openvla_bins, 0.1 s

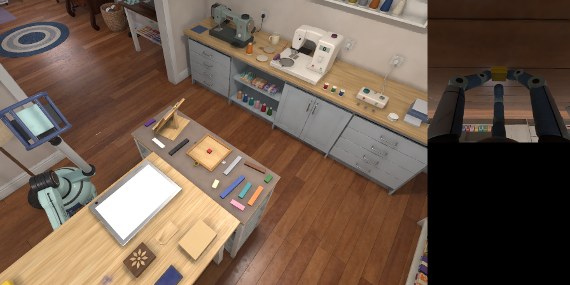R -797 1014 1810, 31 77 55, 91 -41 7, 24, tips 0 -22 147, 19 12 147, -13 8 144. Base. Camera 2126, 0 -62 -79

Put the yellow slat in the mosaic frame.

128 128 128 128 128 128 16 128 128 128 128 128 128 128 128 128 126 128 128
